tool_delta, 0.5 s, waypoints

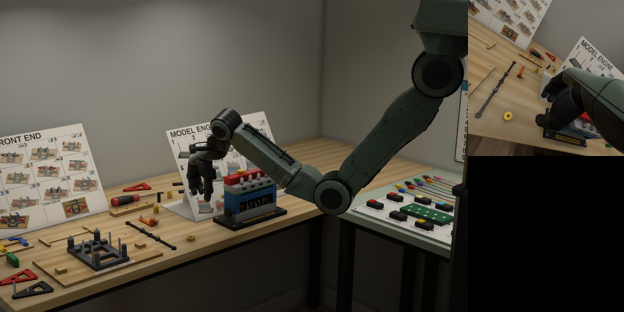R -94 695 1925, 1 100 1, -47 0 88, 42, tips 19 25 149, 31 87 150, 8 87 150, -13 48 80. Base. Camera 1648, 0 29 96, 100 0 0

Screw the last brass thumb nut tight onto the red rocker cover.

R553472572500501476501t500500500i500500500m500500500r500500500 B500500500
